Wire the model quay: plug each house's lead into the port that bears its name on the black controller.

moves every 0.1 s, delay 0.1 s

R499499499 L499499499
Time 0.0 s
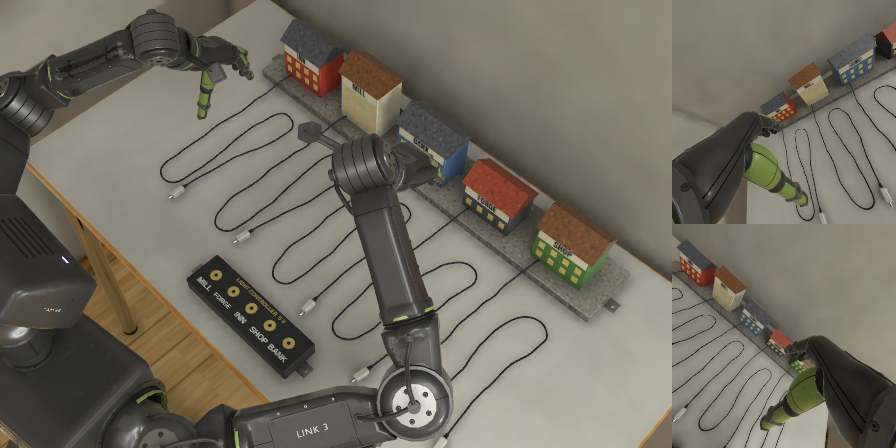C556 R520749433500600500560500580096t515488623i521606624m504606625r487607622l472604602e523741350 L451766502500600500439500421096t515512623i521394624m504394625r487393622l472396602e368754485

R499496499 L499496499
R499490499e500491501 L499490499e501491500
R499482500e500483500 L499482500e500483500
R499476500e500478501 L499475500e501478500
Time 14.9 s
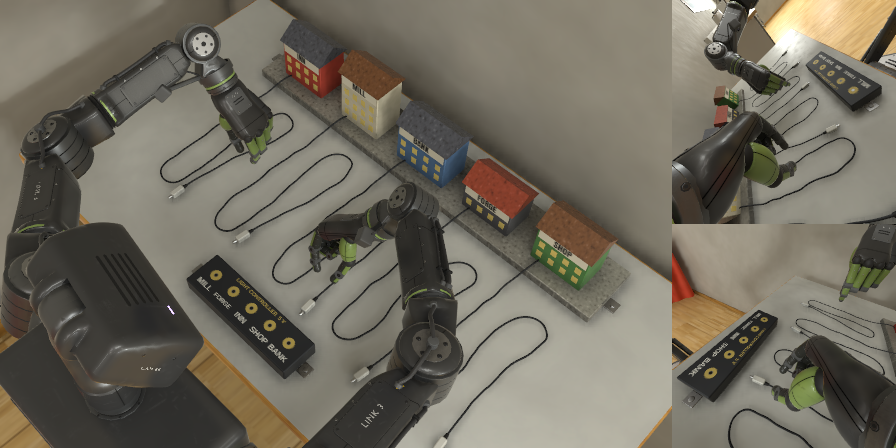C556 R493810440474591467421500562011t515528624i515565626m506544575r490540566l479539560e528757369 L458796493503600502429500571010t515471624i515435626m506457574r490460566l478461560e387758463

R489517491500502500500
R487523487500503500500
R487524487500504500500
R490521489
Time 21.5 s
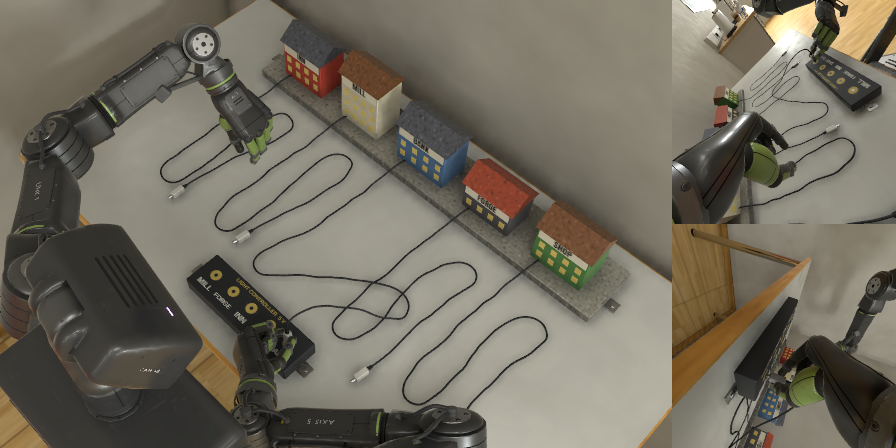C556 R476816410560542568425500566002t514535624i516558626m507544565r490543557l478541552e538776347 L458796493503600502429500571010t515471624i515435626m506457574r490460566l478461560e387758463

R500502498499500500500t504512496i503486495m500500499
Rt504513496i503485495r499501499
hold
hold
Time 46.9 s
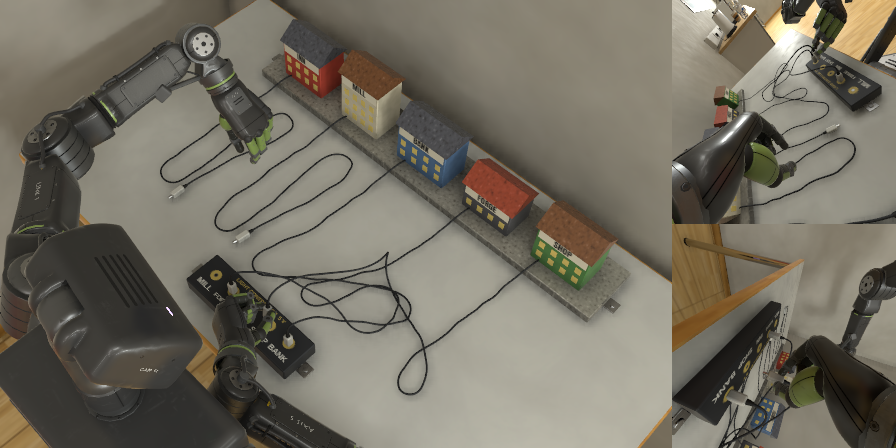C556 R468807417559545567424500566002t515535624i516559625m507545563r490543556l478542551e521803333 L458796493503600502429500571010t515471624i515435626m506457574r490460566l478461560e388758463

R498508497m499499502
Rr500500501
hold
Rt501506498i501493498l500499501
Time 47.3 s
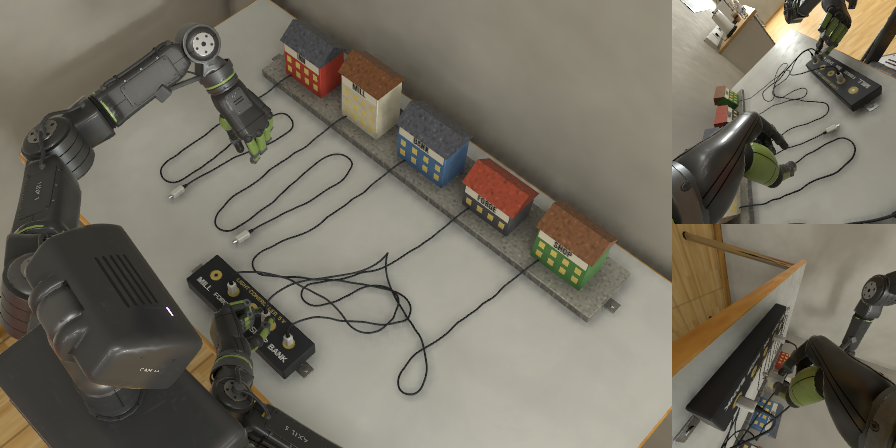C556 R467810417559543568425500566002t515534624i516559625m506544564r490543557l479542552e520805331 L458796493503600502429500571010t515471624i515435626m506457574r490460566l478461560e388758463

hold
hold
R501498499
R501498500
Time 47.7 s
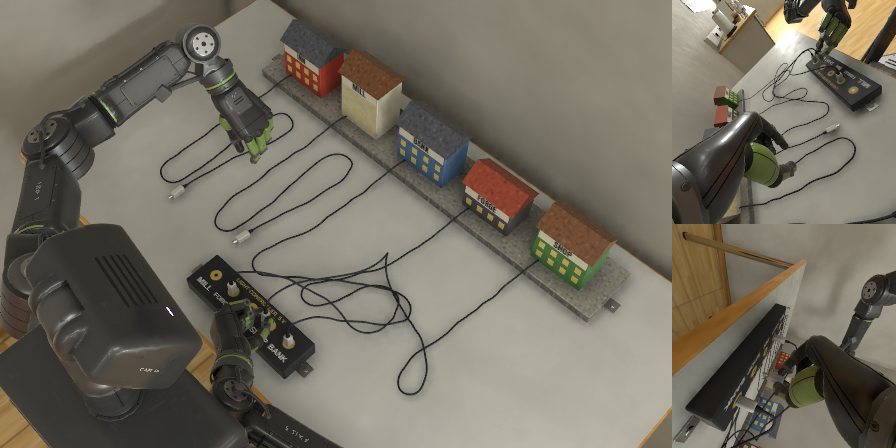C556 R467810417559543568425500566002t516534624i516558625m506544564r490543558l478541553e520805331 L458796493503600502429500571010t515471624i515435626m506457574r490460566l478461560e388758463

hold
R500499499
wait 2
R501501500
R502503501501500500500
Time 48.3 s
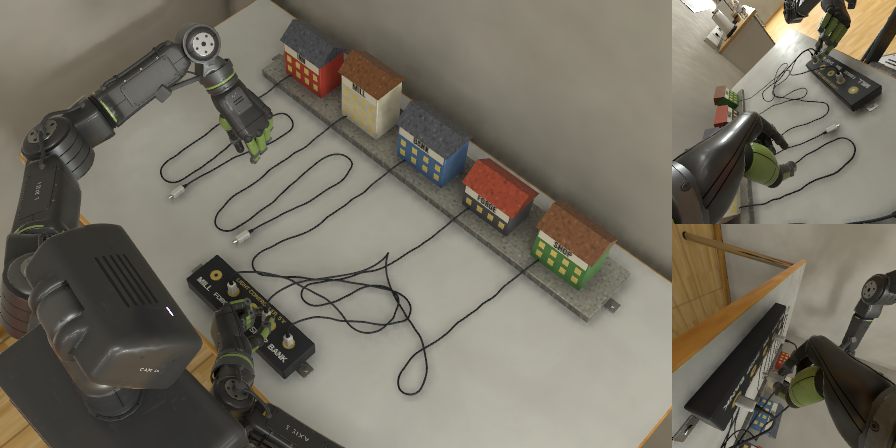C556 R467810417559543568424500566002t516534624i516558625m506544564r490543558l478541553e520804331 L458796493503600502429500571010t515471624i515435626m506457574r490460566l478461560e388758463

R502504501501500501500
R502504501501500501500
R502504501
R501504500
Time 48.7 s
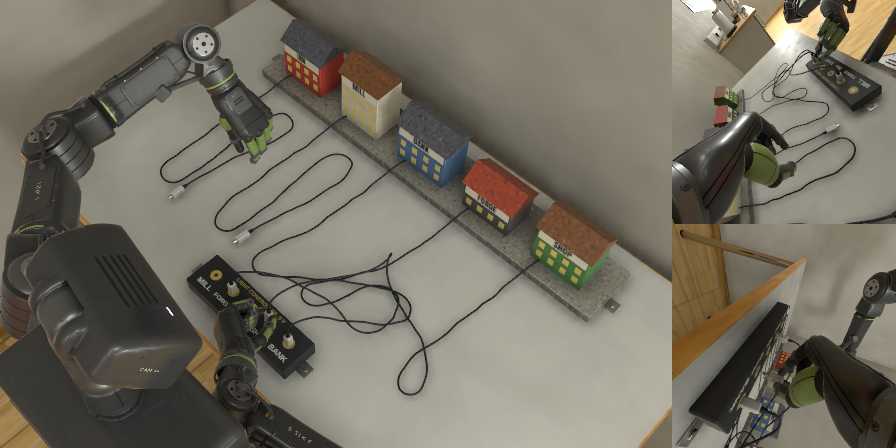C556 R468812418559542569425499566002t516534624i516558625m506544564r490543558l478541553e521805330 L458796493503600502429500571010t515471624i515435626m506457574r490460566l478461560e388758463

R501504499
R500503499
R500503499
R500503499
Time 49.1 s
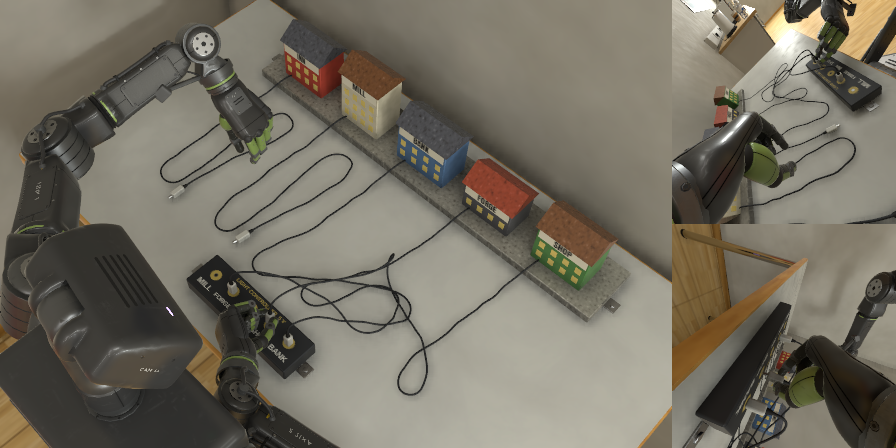C556 R468814418559542569425499566002t516534624i516558625m506544564r490543558l478541553e521805329 L458796493503600502429500571010t515471624i515435626m506457574r490460566l478461560e388758463

R500503498
R500503498
R500502498t502508498i501492497
R499502497t502509498i501491497m500501499l500501499
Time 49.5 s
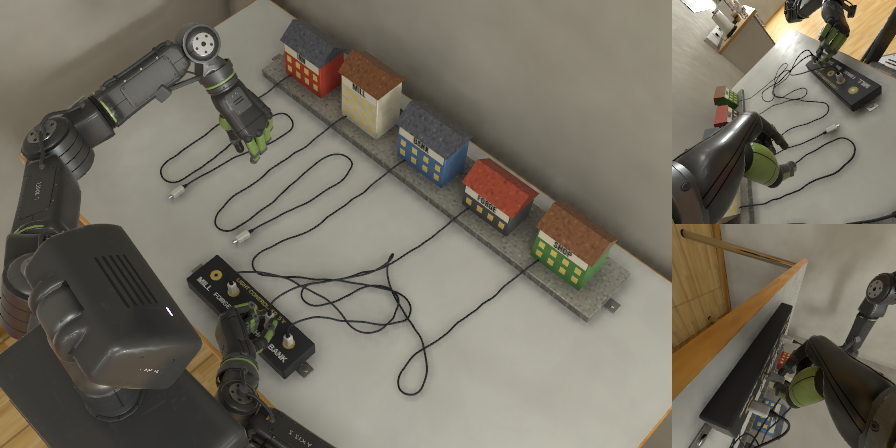C556 R468815418559542569425498566002t514535624i516558625m506544564r490543558l478541553e520805328 L458796493503600502429500571010t515471624i515435626m506457574r490460566l478461560e388758463

R499502496t503510497i502489496r499500499
Rt503512497i502488496
R500502498t503513496i502487495
Rt503513496i502486495m500500499r500501499l500500499
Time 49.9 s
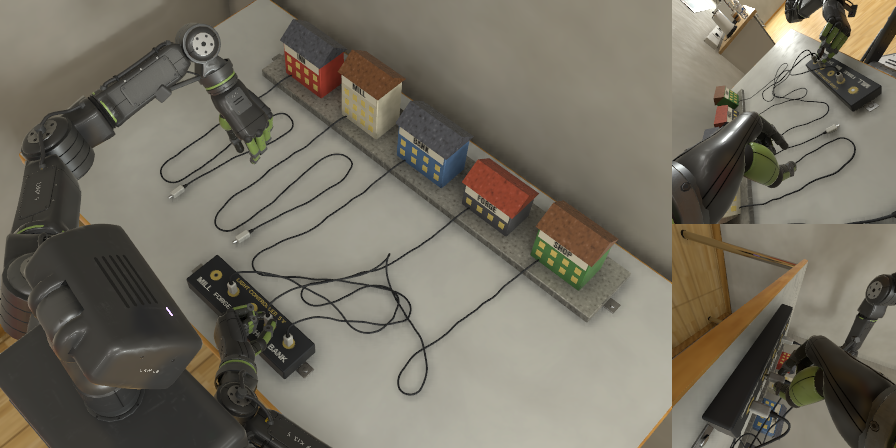C556 R468815418559542569424498566001t514535624i516558625m506545564r490543557l478542552e520805328 L458796493503600502429500571010t515471624i515435626m506457574r490460566l478461560e388758463

hold
Rt504513496
Rt504516495i503483494
R501502498t506524490i505476489
R502503498t506525489i505475488
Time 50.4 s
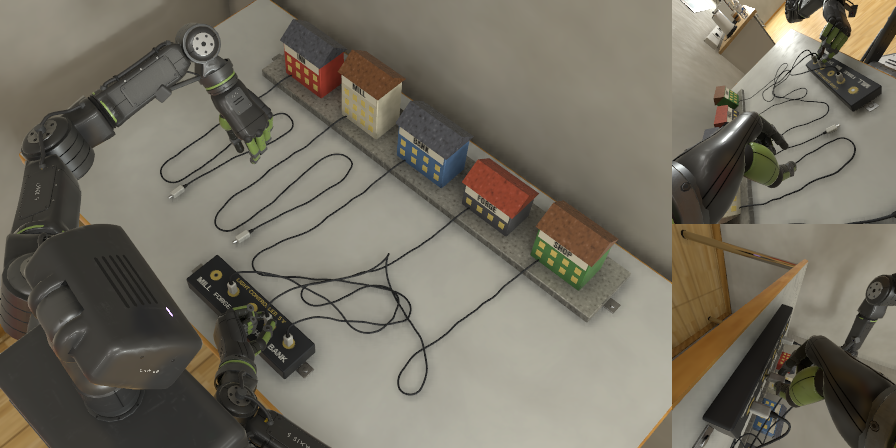C556 R468815418559542569424498566001t514536624i516558625m506545563r490543556l478542551e520806328 L458796493503600502429500571010t515471624i515435626m506457574r490460566l478461560e388758463

R502504498t506525489i505474488
R502505498
R503506498
R503506498
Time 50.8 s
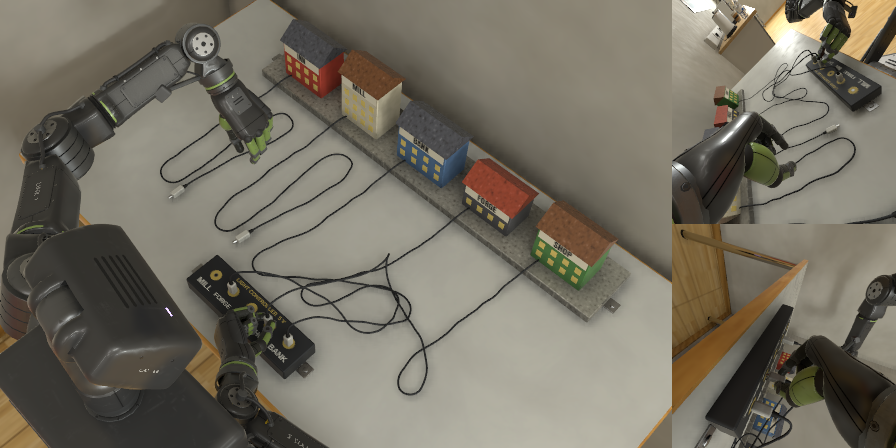C556 R468816417559542569424498565000t514537623i516558625m506545563r490543556l478542551e520806327 L458796493503600502429500571010t515471624i515435626m506457574r490460566l478461560e388758463

R504507498
R504508498
R504509498
R504510498
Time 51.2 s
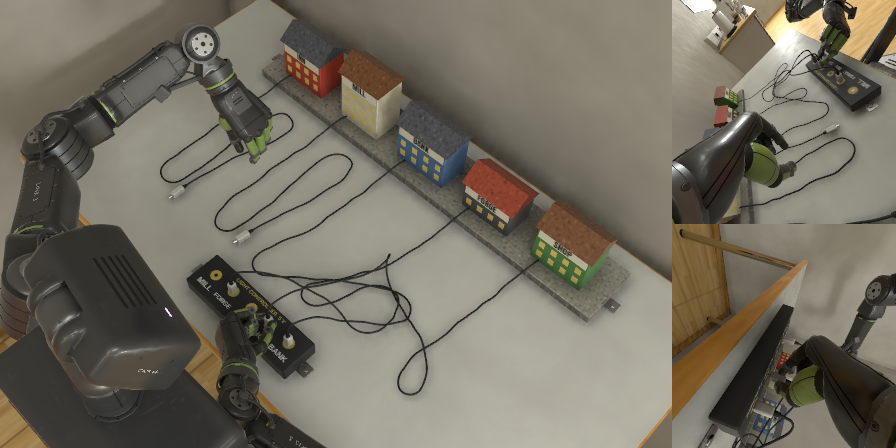C556 R468816417559541570424497565000t514537623i516559625m506545563r490543556l478542551e520806326 L458796492503600502429500571010t515471624i515435626m506457574r490460566l478461560e388758463

R504510499
R503509499
hold
R503509498
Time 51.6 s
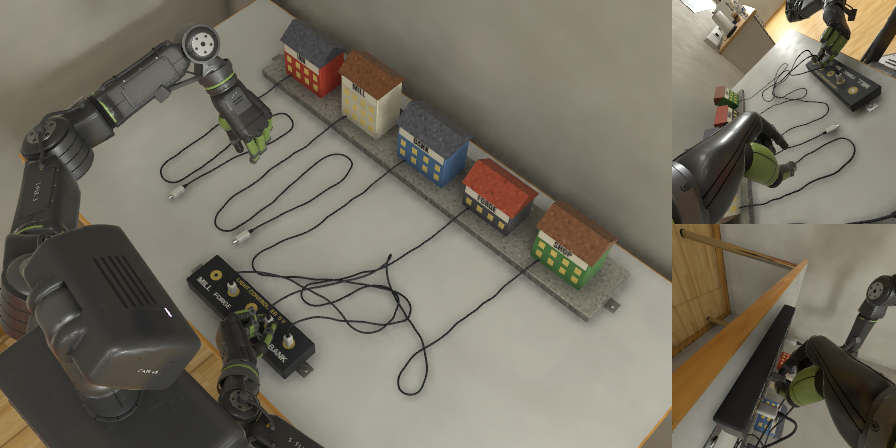C556 R468817417559541570424497565000t514537623i516559626m506545563r490543556l478542551e520806325 L458795492503600502429500571010t515471624i515435626m506457574r490460566l478461560e388758463

hold
Rt504524490
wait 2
R503506499t503512496i503486495e502498502
R503504499t501500500i500499500e502498503
R502502499t501498500i500502500e501499503
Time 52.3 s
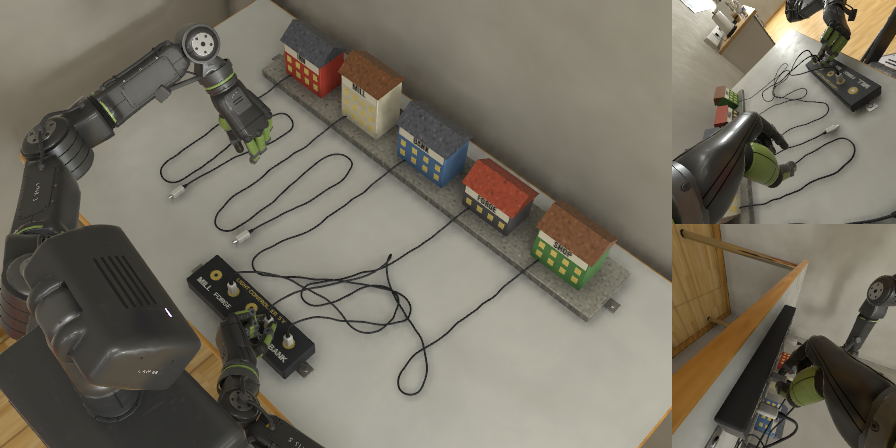C556 R468818417559541570424497565000t512537623i516560626m506545563r490543556l478542551e520806326 L458795492503600502429500571010t515471624i515435626m506457574r490460566l478461560e388758463

R500500500t501496500i499503499
R499497500t501493500i499504499m500500502r500499502l500499501
R498495499t502493501i500504500m500497504r500498506l501497503
R495489495m500500505r500499504l501498505
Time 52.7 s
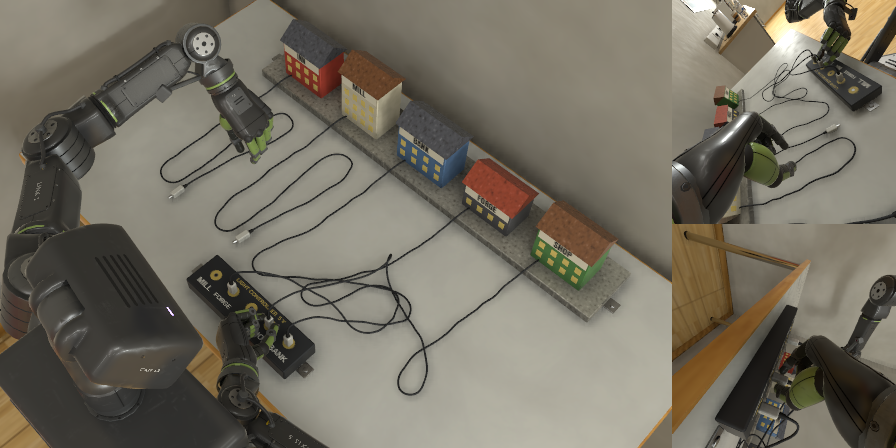C556 R468818417559542569425499566008t513532623i515564625m506545564r490543557l478541551e520806327 L458796493503600502429500571010t515471624i515435626m506457574r490460566l478461560e388758463

R493483491499500501500m500498505r500497504
R495477491495501505500i500499500m500500507r500499504
R500472493491501509500r500499505l501500502 L500499498
R508469497488501511500m500501504r500500502 L501501495499501502500
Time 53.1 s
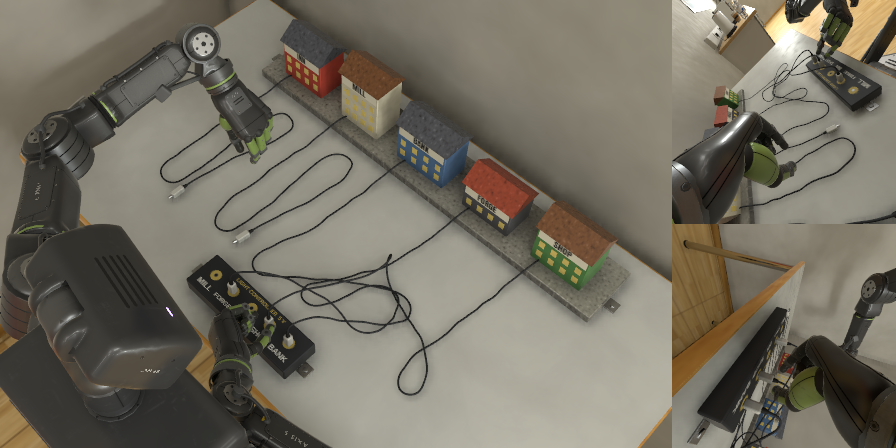C556 R466810414557549566425498566011t514528624i515566626m506543571r490540563l478539556e519806329 L458796493503600502429500571010t515471624i515435626m506457574r490460566l478461560e388758463

R517468500486501512500r500500502l500500502 L503503492497502504500
R528470503485501513500l500500502e521477517 L505505488496502505500
R537473505485501513500e527473510 L506508485495502506500
R545477507485501512500 L507510483494502507500
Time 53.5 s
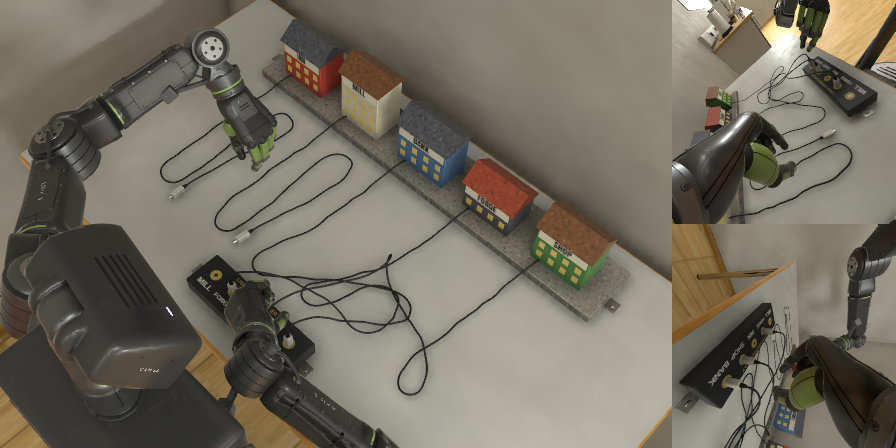C556 R475798415547571553426498567011t514528624i515565626m506543574r490540566l478539559e525799336 L459798489497600498431499572010t515471624i515435626m506457574r490460566l478461560e390759463

R550481508486501512500 L507512483493502507500
R553485508487501512500 L506513484494502507500
R555488508487501512500 L506514484494502507500
R556491507487501512500 L505514484494503507500
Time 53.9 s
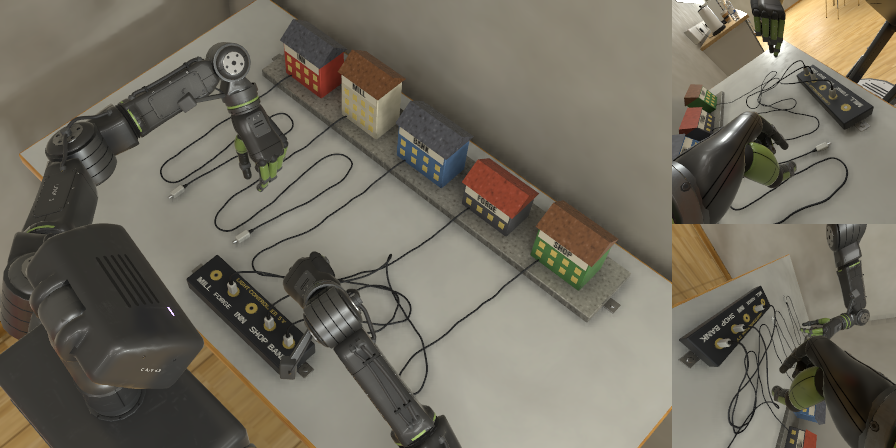C556 R496791418533587537427499569011t514528624i515565626m506543574r490540566l478539559e537787334 L461804482486598489433499575010t515471624i515435626m506457574r490460566l478461560e396761463

R555494507487501512500 L505515485494503507500
R553498506486501512500 L504515487494502507500
R549502505486501512500 L503514489494502507500
R537506504488501511500 L501512492495502506500
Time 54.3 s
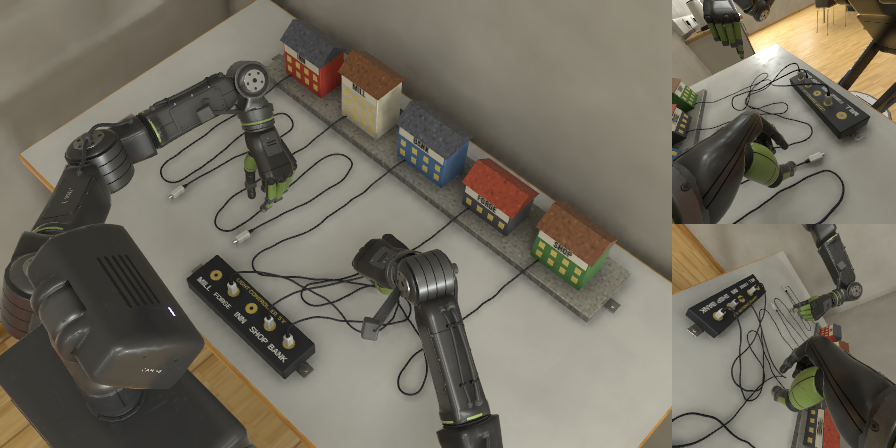C556 R520790420516597518428499570011t514528624i515565626m506543574r490540566l478539559e544779332 L463811476475595480436499577010t515471624i515435626m506457574r490460566l478461560e403764462

R525510502490501509500 L500510493496502505500
R514512501492501506500 L498507495497501504500
R507511500495501504500 L498504497497501503500
R502506499
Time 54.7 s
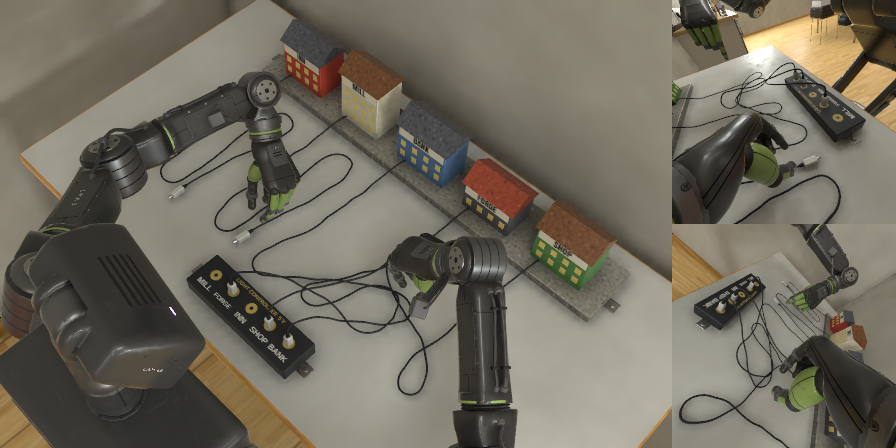C556 R529795421503600503429500571011t514528624i515565626m506543574r490540566l478539559e545775335 L462815474467591475438499579010t515471624i515435626m506457574r490460566l478461560e408766461

L500499498500500500500
hold
hold
R500500499
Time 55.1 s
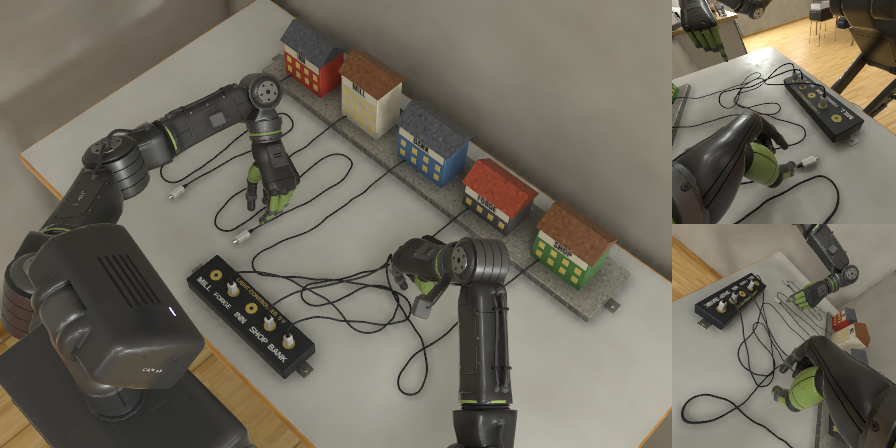C556 R529796421503600503429500571011t514528624i515565626m506543574r490540566l478539559e544776335 L462815473467591474438500579010t515471624i515435626m506457574r490460566l478461560e409767461

R501500499 L501499499
R501499498 L502499498 B500501500
R502498497 L502498497 B500502500
R502498497 L501498497 B500503500
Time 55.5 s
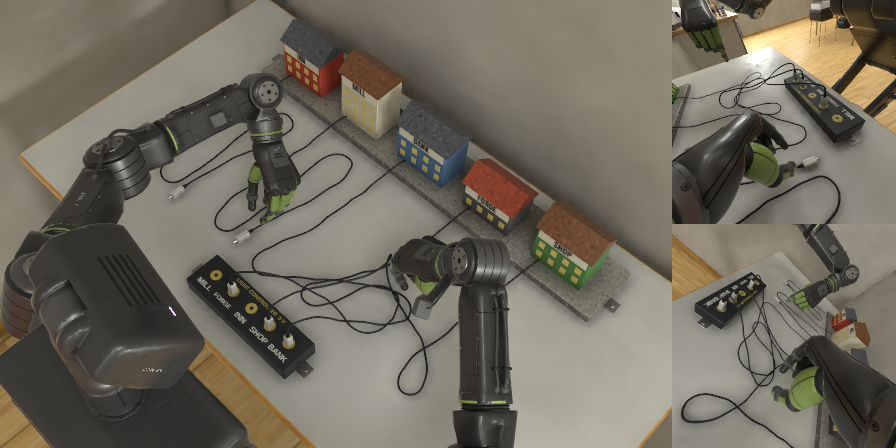C556 R530796421503600503429500571011t514528624i515565626m506543574r490540566l478539559e544776335 L463815473467591474438500579010t515471624i515435626m506457574r490460566l478461560e409767461

R502499497 L502499497 B500504500
R503499496 L503499496 B500505500
R503499495 L504499495 B500506499
R504499494 L504499494 B500507499
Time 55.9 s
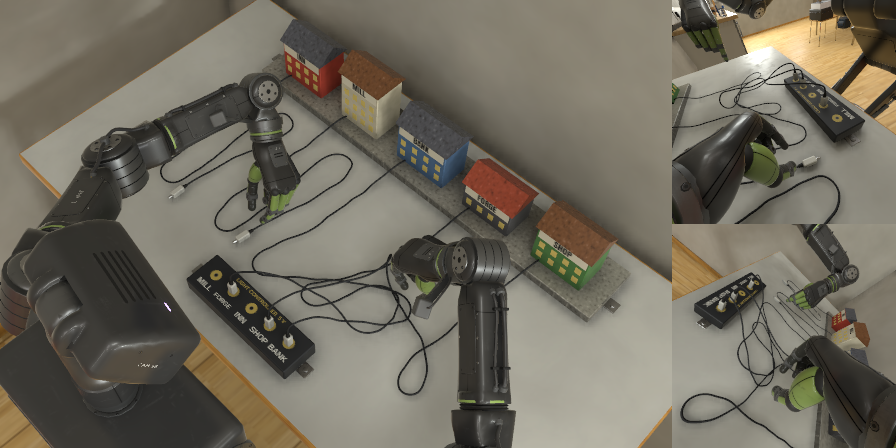C556 R530796421503600503429500571011t514528624i515565626m506543574r490540566l478539559e543776336 L463815474467591474438500579010t515471624i515435626m506457574r490460566l478461560e408767462

R505499494 L505499493 B500508500
R505499494 L505499493 B500508500
R506499493 L505499493 B500509500
R507499492 L507499492 B500510500
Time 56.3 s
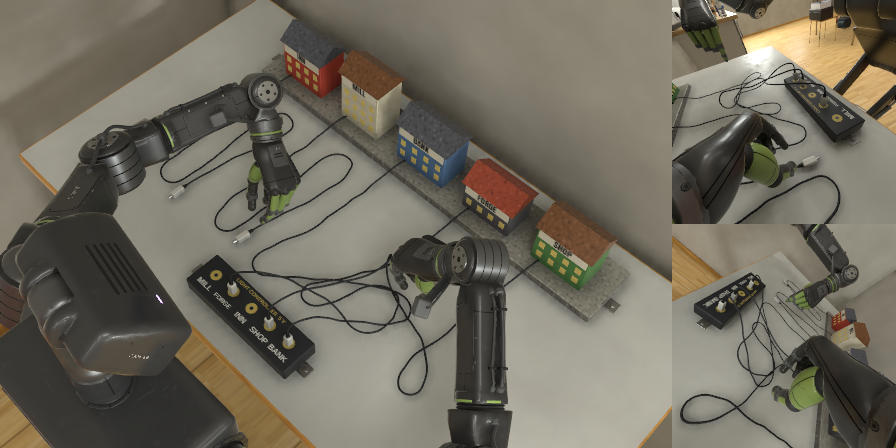C556 R529796421503600503430500571011t514528624i515565626m506543574r490540566l478539559e542776336 L463815473467591474439500579010t515471624i515435626m506457574r490460566l478461560e407768464

R507499492 L507499492 B500510500
R507499492 L507499492 B499511499
R508499491 L508498492 B499512499
R508499491 L508498491 B500512499
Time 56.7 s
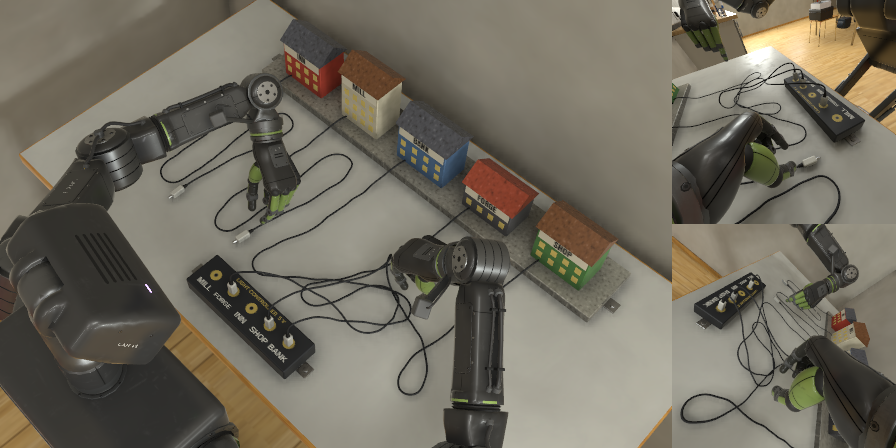C556 R530796421503600503430500571011t514528624i515565626m506543574r490540566l478539559e540776336 L463815473466591474439500579010t515471624i515435626m506457574r490460566l478461560e405768467

R508500491 L508499491 B500513500
R509500491 L509500490e505498500 B500514500
R510499490 L509499489 B500514500
R510498489 L509498490 B500514499
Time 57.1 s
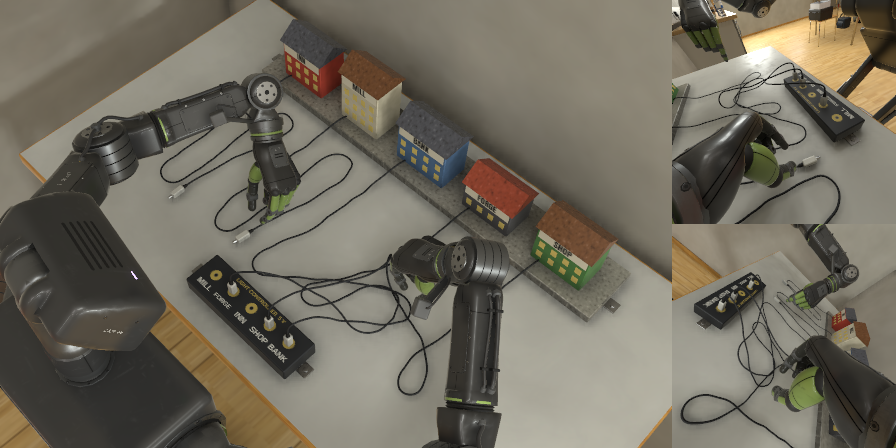C556 R529796421503600503430500571011t514528624i515565626m506543574r490540566l478539559e536776336 L463815474466591475439499579010t515471624i515435626m506457574r490460566l478461560e402769470

R510499489 L510499489 B500515499
R510499489 L511499489 B500516499
R510499489 L510499489 B499516500
R511499489 L510499488 B499516500
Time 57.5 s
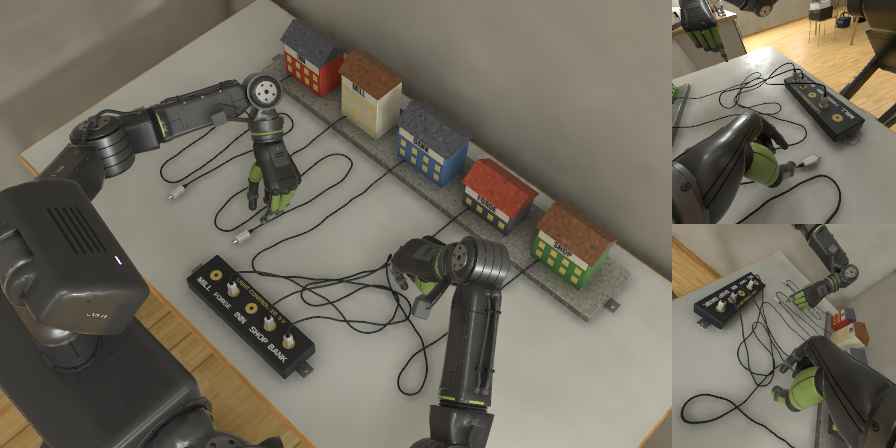C556 R530796421503600503430500571011t514528624i515565626m506543574r490540566l478539559e533775337 L463815474466591475439499579010t515471624i515435626m506457574r490460566l478461560e400769474

R511499488 L510499488 B500517499
R511499488 L511499488 B500517499
R511499488 L512499488 B500517499
R510499488 L511499488 B500517500
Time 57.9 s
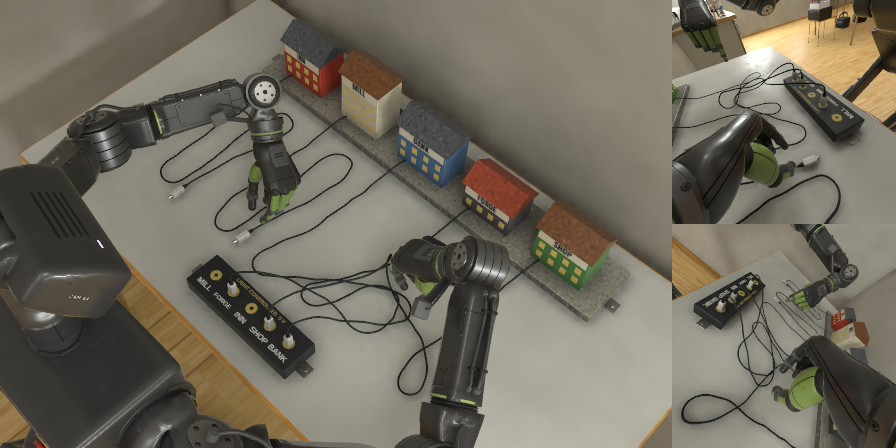C556 R530796421503600503430500572011t514528624i515565626m506543574r490540566l478539559e528775338 L463815474466591475439500579010t515471624i515435626m506457574r490460566l478461560e398770478

R511499488 L511499488 B500517500
R511499488499499500500 L511499488 B499517499
R511498488 L511499488 B499517499
R511498488500500500500 L511498488 B500518499
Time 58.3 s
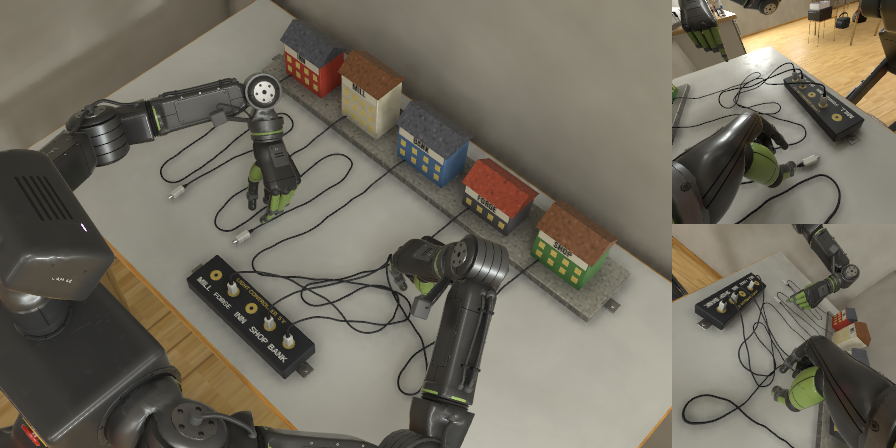C556 R529796421503600502430500571011t514528624i515565626m506543574r490540566l478539559e524774339 L463815474466591475439500579010t515471624i515435626m506457574r490460566l478461560e397771482

R511499488 L511499488 B500518500
R511500489 L511499489 B500517500
R511499489 L511499489500499500500 B500517499
R511498488 L511499488 B500517499
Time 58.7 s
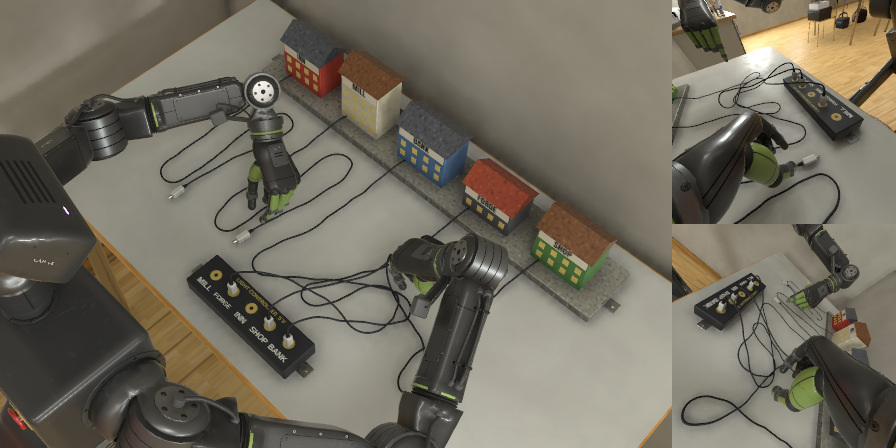C556 R529796421503600502430500571011t514528624i515565626m506543574r490540566l478539559e519773341 L462815474466591475439499579010t515471624i515435626m506457574r490460566l478461560e395772486

R510498489 L510499488 B499516499
R510499489 L509499489 B499516500
R510499489 L510499489 B500516500
R509499490 L510499490e510497497 B500516499
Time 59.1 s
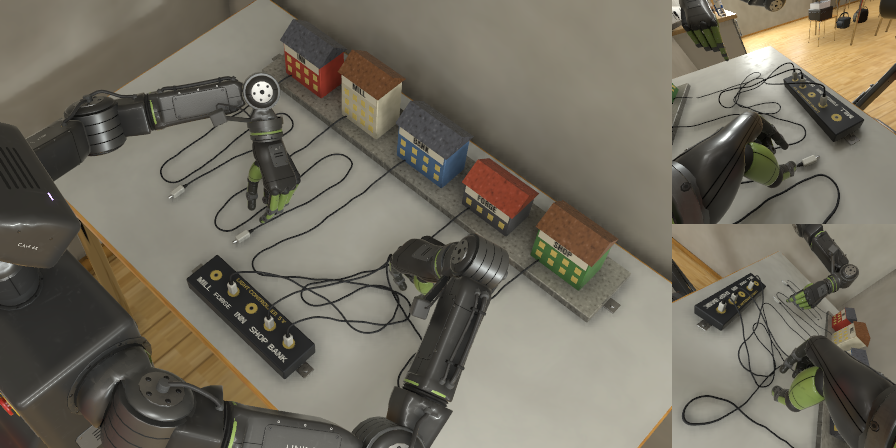C556 R529796421503600503430500571011t514528624i515565626m506543574r490540566l478539559e514772343 L462815474466591475439499579010t515471624i515435626m506457574r490460566l478461560e394772489

R510499490 L510499490 B500515499
R509498490 L509499490 B500515499
R509498490 L508498490 B500514500
R508499491 L508499491 B499513500
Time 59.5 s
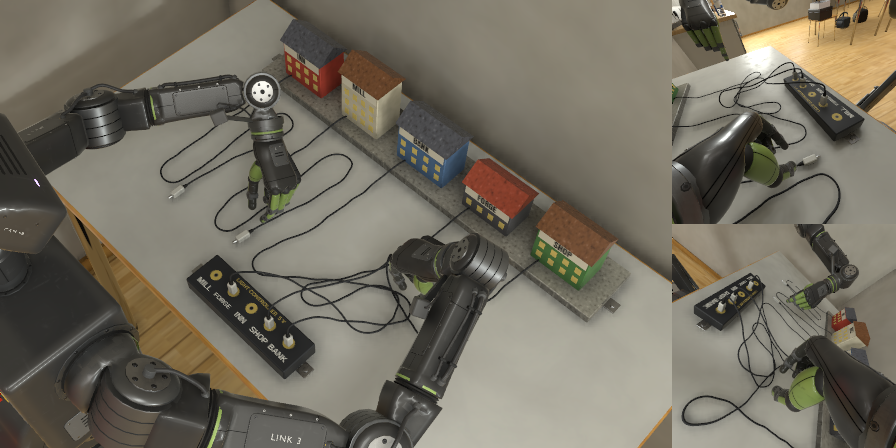C556 R529796421503600503430500572011t514528624i515565626m506543574r490540566l478539559e510771345 L463815474466591475439499579010t515471624i515435626m506457574r490460566l478461560e394772492

R507499492 L508499491 B499513500
R507498491 L508499491 B500513499
R507498492 L506499493 B500512499
R507499493 L506499494 B500511500
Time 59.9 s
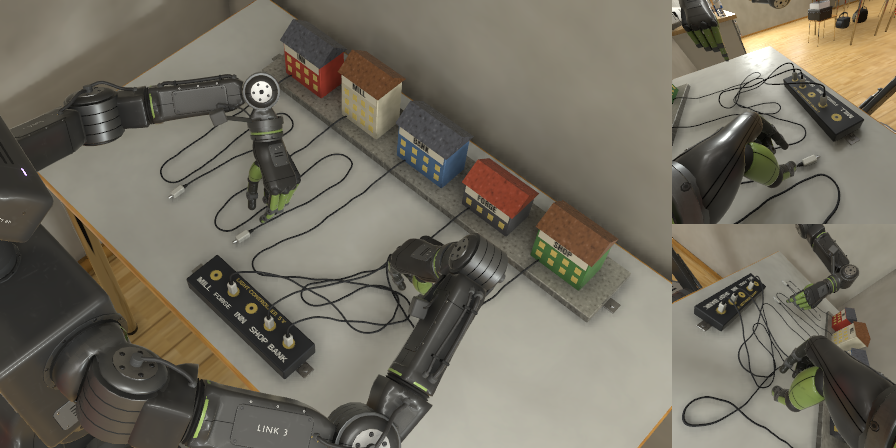C556 R529796421503600503430500572011t514528624i515565626m506543574r490540566l478539559e506770347 L462815474466591475439499579010t515471624i515435626m506457574r490460566l478461560e393772494

R505499494 L506499493 B500510500
R505498494 L505499493 B500510499
R505498494 L504499494 B500509499
R504498494 L504499494 B500508500
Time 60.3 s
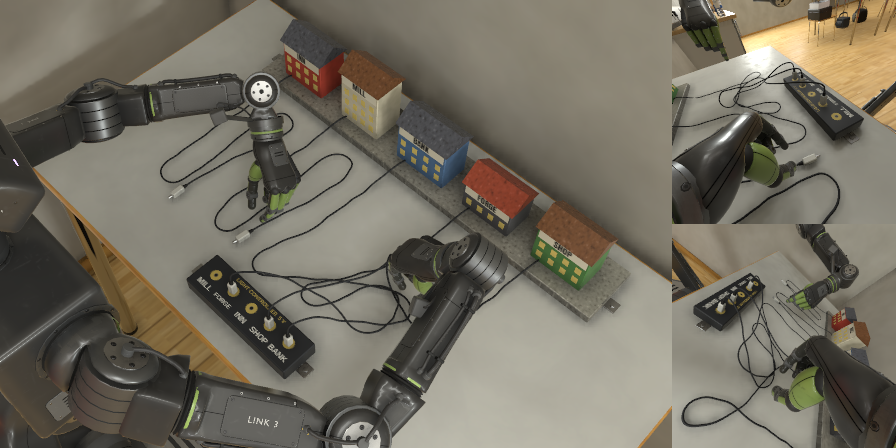C556 R529796421503600503430500572011t514528624i515565626m506543574r490540566l478539559e503769349 L462815474466591475439499579010t515471624i515435626m506457574r490460566l478461560e393772496

R504499495 L504499495 B500507500
R503499496 L503499495 B500506500
R502499496 L503499496 B500506500
R502499497 L502499497 B499505500
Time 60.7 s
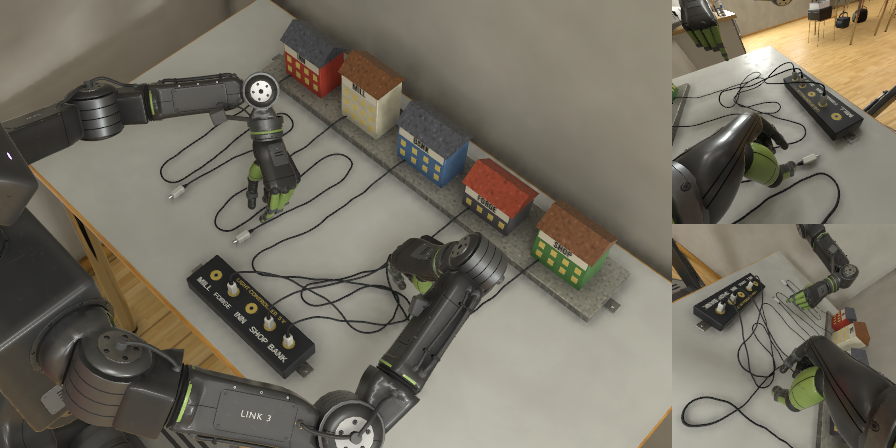C556 R529796421503600503430500572011t514528624i515565626m506543574r490540566l478539559e501768351 L462815474466591475439499579010t515471624i515435626m506457574r490460566l478461560e393772496

R501499498 L501499498 B499504500
R500498498 L500499498 B500503500
R500499498 L500499498
R500499499 L500499499 B500501500
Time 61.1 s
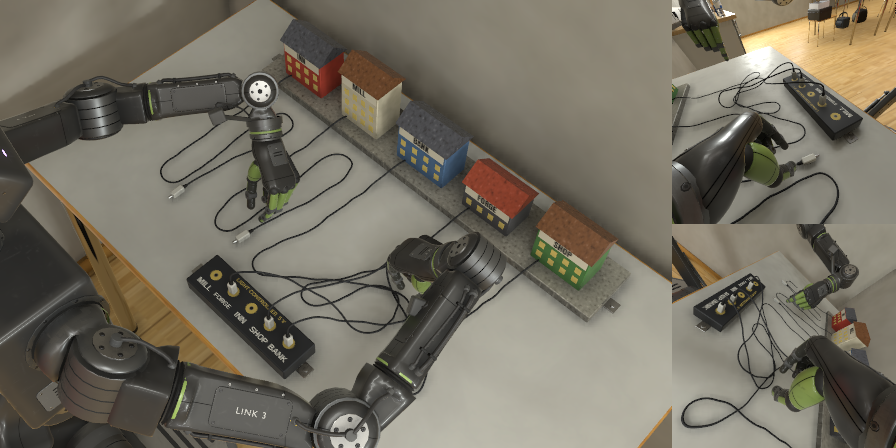C556 R528796421503600503430500572011t514528624i515565626m506543574r490540566l478539559e499768352 L462815474466591475439499579010t515471624i515435626m506457574r490460566l478461560e392772497

hold
hold
L493505497
L489513494
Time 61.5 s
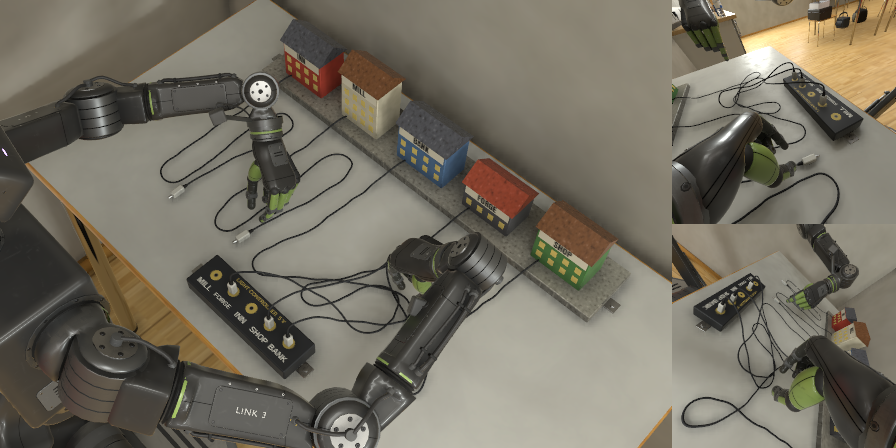C556 R529796421503600503430500572011t514528624i515565626m506543574r490540566l478539559e499768352 L462815474466591475439499579010t515471624i515435626m506457574r490460566l478461560e392772497

L486517492500499500500
L487518492499499499500
L489516493
L493513495
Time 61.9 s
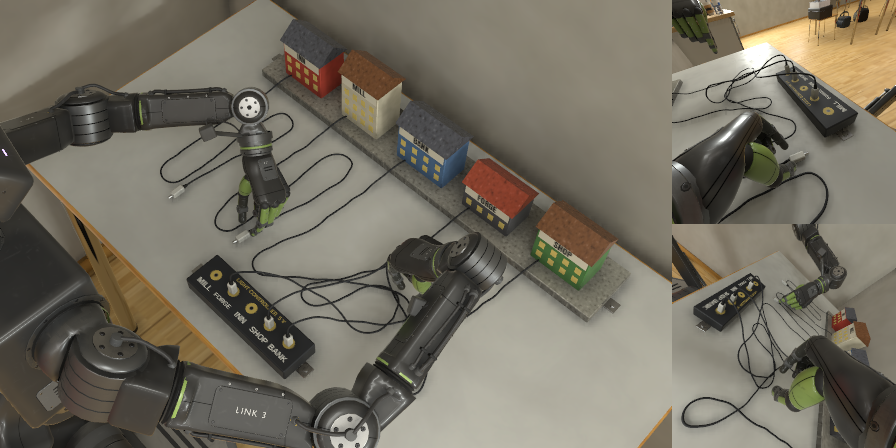C556 R528796421503600503430500572011t514528624i515565626m506543574r490540566l478539559e499768352 L457823471467591474439500579010t515471624i515435626m506457574r490460566l478461560e387777498

L496509498
L497506499
L498504499
L498503500
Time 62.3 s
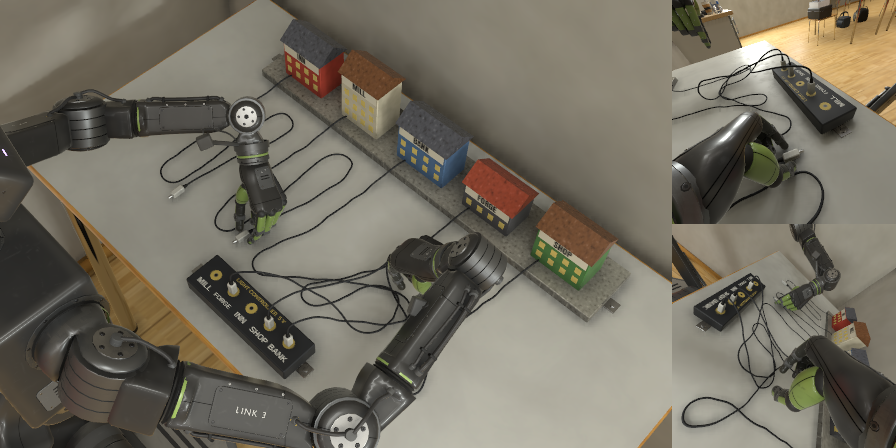C556 R529796421503600503430500572011t514528624i515565626m506543574r490540566l478539559e499768352 L456827470467591474439500579010t515471624i515435626m506457574r490460566l478461560e385780497

hold
R499499500
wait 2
L498500501i500501499
L497499501t500494499i501507498m500500499r500500499l501500499
L497499501t501489498i502512497m500500497r500500497l501500497
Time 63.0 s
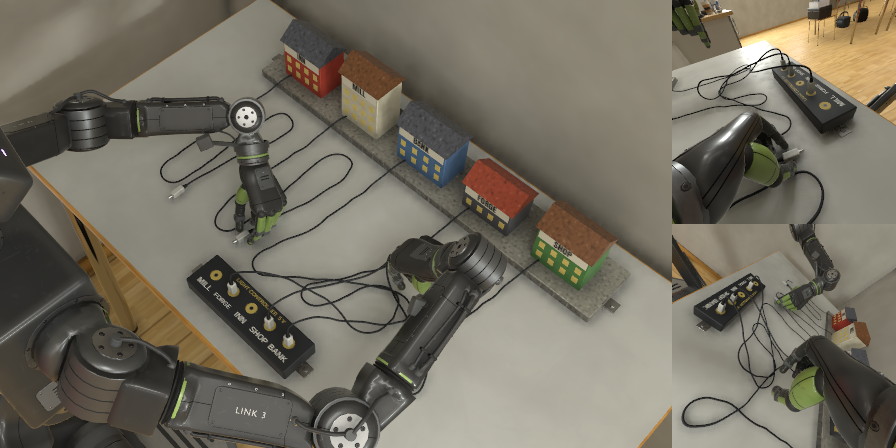C556 R529796421503600503430500572011t514528624i515565626m506543574r490540566l478539559e499768352 L456827470467591474439501579010t515471624i515436625m506457574r490460566l478461560e385780497

Lt501487496i502513496
Lt501492498i501507498m500500497r500500497l501500497
L499497500t500497499i500503499m500500497r500500497l501500497
L501492502501500499500t500498500i500502500m500500497r500500497
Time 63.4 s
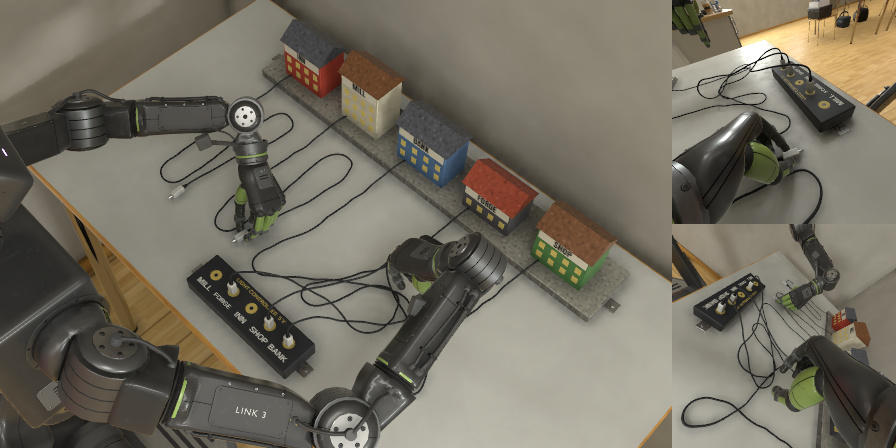C556 R529796421503600503430500572011t514528624i515565626m506543574r490540566l478539559e499768352 L455827470467591474438500579001t516466623i516442624m506457571r490460563l479461557e384780497

L504484504502500498500m500500497r500500497l500500498
L507478507505500495500t500497499i500503499m500500497r500499498l500499499
L510473509508499491500t500496499i500504499m500500497l500499499
L512471510510499487500m500499498l500499499
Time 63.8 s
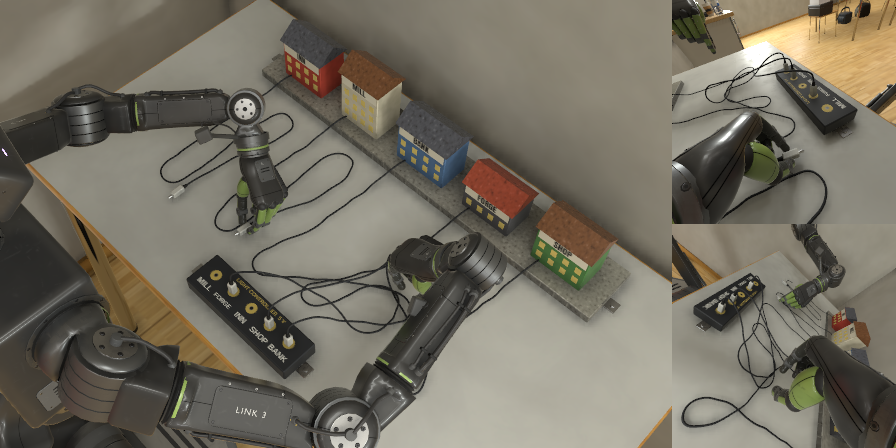C556 R529796421503600503430500572011t514528624i515565626m506543574r490540566l478539559e499768352 L457822472470593477438500579002t515466624i516442625m506456567r491460560l479460554e385777499

L514470511512500485500r499499499l500499499e495484511
L514473510513500485500
L513475507512499485500r500499499
L510479503512500485500
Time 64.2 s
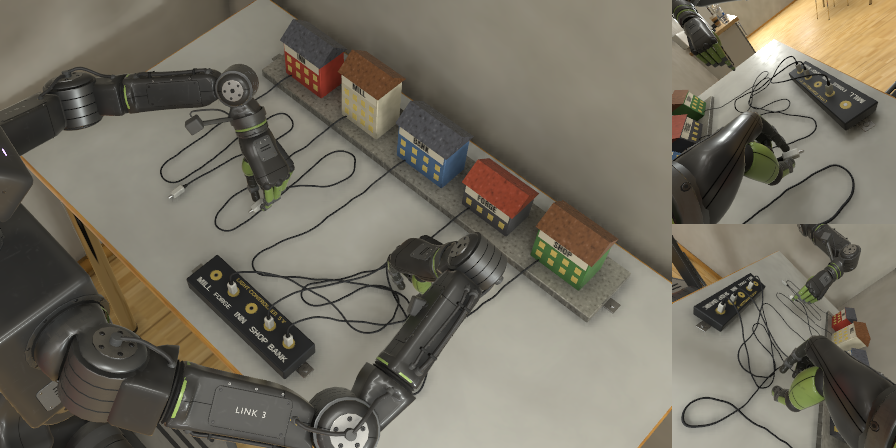C556 R529796421503600503430500572011t514528624i515565626m506543574r490540566l478539559e499768352 L464810477491599494438499578003t515466624i516442625m506455565r490459559l479459553e382771503

L507481500513500485500
L502485495512499485500
L499487491512499485500
L495491487512500486500
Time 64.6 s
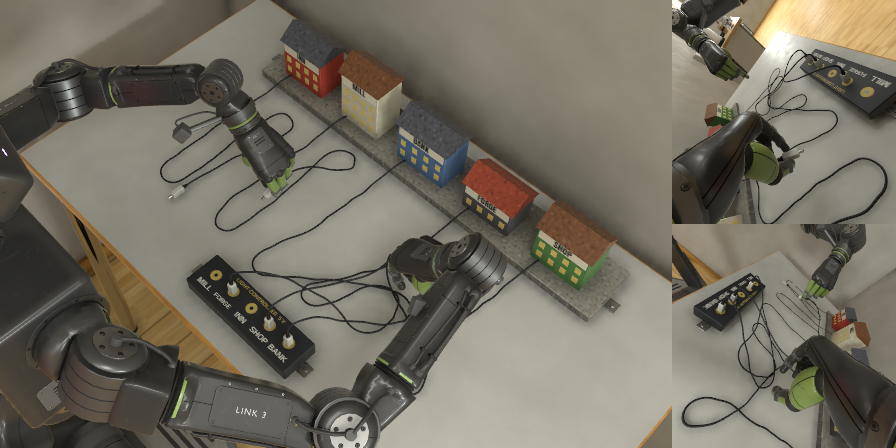C556 R529796421503600503430500572011t514528624i515565626m506543574r490540566l478539559e499768352 L469802478513598512437499577003t515466624i516442625m506455565r490458558l479459553e378770506

L492493484512500486500
L487496480513500485500
L483499476513500485500
L480501473512500485500t501495499i501505499
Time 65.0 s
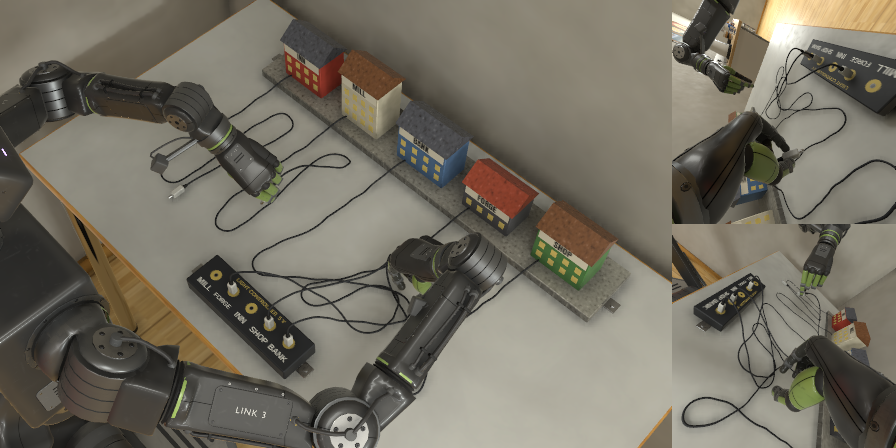C556 R529796421503600503430500572011t514528624i515565626m506543574r490540566l478539559e499768352 L467799472534589530436498577003t515466624i516442625m506455565r490458558l479459553e370772508

L478504471512500485500t501493498i501506498m500500499r499499499
L475506469513500485500t501492498i501508497m500500498l500499499
L473509468513499485500t501491498i501509497r500499498
L471511468513499485500t501489497i502510497
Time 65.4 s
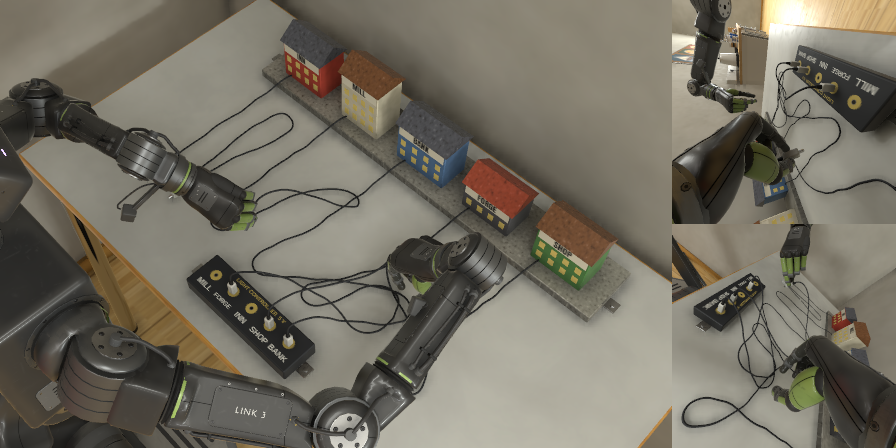C556 R529796421503600503430500572011t514528624i515565626m506543574r490540566l478539559e499768352 L458800460552573545436499577002t515466624i516442625m506455564r490458558l479459552e363781505

L472513469512500486500t501488496i502511496l500500499
L475513473511500487500
L480513479510499489500t501487496i502513495e478524478
L485511485507499492500t501490497i501511496m500500499e483516484
